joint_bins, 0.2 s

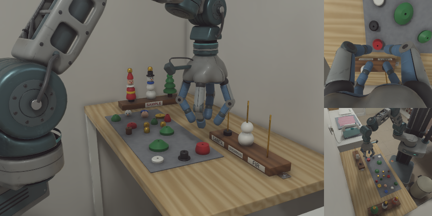R joints 91 -69 30 85 0 65 -28, 464 -332 98, 0 0 -100, 100 9 0, 46, tips 0 -32 158, 33 0 158, 0 33 158, -32 0 158. Torso joints 509. Camera -289 -586 370, 85 43 -30, 44 -90 -2

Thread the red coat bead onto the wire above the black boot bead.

131 125 134 139 128 111 128 73 128 128 128 128 128 128 128 128 128 128 128 128 128
